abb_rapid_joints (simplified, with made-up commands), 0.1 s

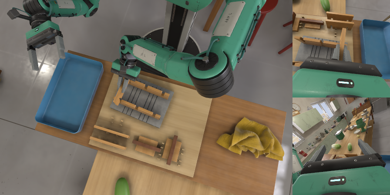R joints 20 24 8 124 -113 62 3, 605 -249 405, 76 65 -7, 58 -72 -38, 110. L joints 102 2 -124 113 46 -78 -51, 539 -39 174, 70 4 -71, 6 -100 -1, 11. Torso joints 729. Camera 700 180 1051, -19 -11 -97, -45 90 -2
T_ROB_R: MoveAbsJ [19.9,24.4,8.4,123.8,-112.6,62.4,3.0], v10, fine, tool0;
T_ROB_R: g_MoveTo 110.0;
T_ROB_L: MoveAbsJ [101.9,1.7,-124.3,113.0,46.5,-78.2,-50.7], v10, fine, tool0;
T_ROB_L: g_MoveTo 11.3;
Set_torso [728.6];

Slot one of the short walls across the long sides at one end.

T_ROB_L: MoveAbsJ [101.6,1.6,-124.6,112.7,46.0,-78.1,-50.6], v40, fine, tool0;
T_ROB_L: g_MoveTo 0.0;
